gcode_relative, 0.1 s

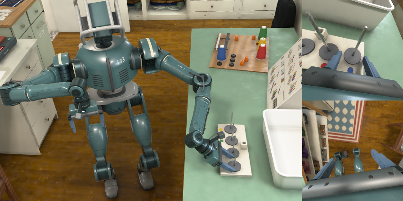R 392 -140 209, 0 0 -100, 0 -100 0, 110. L 622 421 41, 26 72 -65, 94 -35 -1, 64. Base. Camera 1465 -52 1168, -76 14 -63, 23 97 -7

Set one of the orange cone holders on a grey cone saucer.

T2 G91 G1 X-3.2 Y1.2 Z21.8
